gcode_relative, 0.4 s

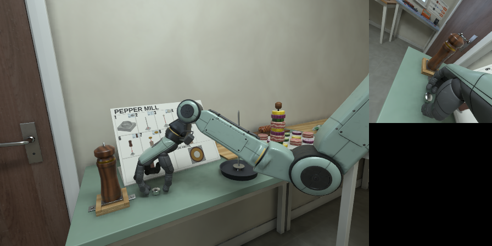R 706 54 24, 0 0 -100, 92 39 0, 39, tips 19 27 149, 31 86 150, 8 85 150, -13 48 80. Base. Camera 404 488 325, 40 -90 -19, -92 -39 -6

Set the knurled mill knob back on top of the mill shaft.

G91 G1 X0.0 Y-0.1 Z-4.2 A0.0 B0.0 C0.0 S39.6
